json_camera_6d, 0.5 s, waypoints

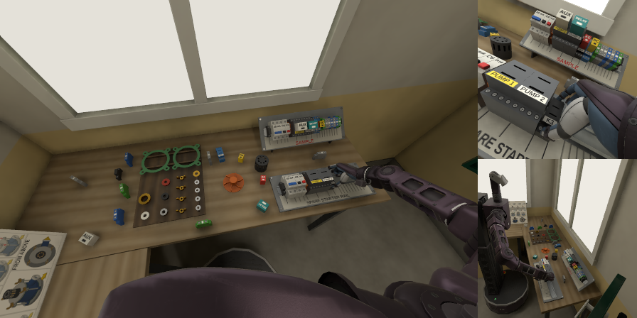R 370 81 693, -35 58 74, -18 -81 55, 37, tips 13 7 105, 13 75 106, 5 38 53, -8 36 47, -18 35 43. Base. Camera 665, 0 -56 -83
{"arm": {"position": [0.370, 0.081, 0.693], "rotation": [-0.918, -0.061, -0.391, -0.182, -0.813, 0.553], "gripper": 0.037, "thumb": [0.013, 0.007, 0.105], "index": [0.013, 0.075, 0.106], "middle": [0.005, 0.038, 0.053], "ring": [-0.008, 0.036, 0.047], "little": [-0.018, 0.035, 0.043]}, "base": [0.000, 0.000, 0.000]}

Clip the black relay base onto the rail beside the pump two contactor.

{"arm": {"position": [0.368, 0.086, 0.700], "rotation": [-0.919, -0.060, -0.391, -0.182, -0.813, 0.553], "gripper": 0.022, "thumb": [0.014, 0.021, 0.104], "index": [0.014, 0.061, 0.106], "middle": [0.005, 0.038, 0.053], "ring": [-0.008, 0.035, 0.047], "little": [-0.018, 0.034, 0.043]}, "base": [0.000, 0.000, 0.000]}
